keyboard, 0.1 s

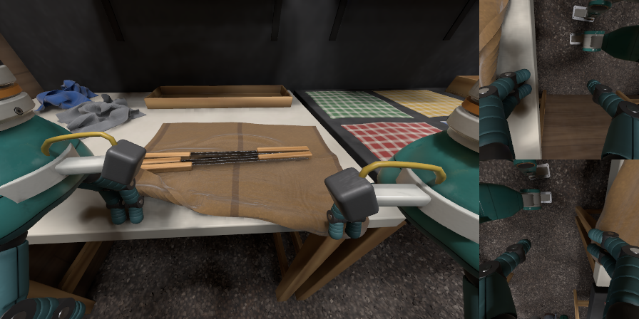R 134 189 48, 0 100 -7, -4 7 100, 79, tips 0 -48 146, 12 47 147, -12 48 147. L -147 188 68, 1 100 -7, 5 -7 -100, 78, tips 0 48 145, 12 -47 147, -12 -47 146. Base. Head -3 40. Camera 212, 0 64 77, 100 0 0

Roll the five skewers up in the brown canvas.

R> x1
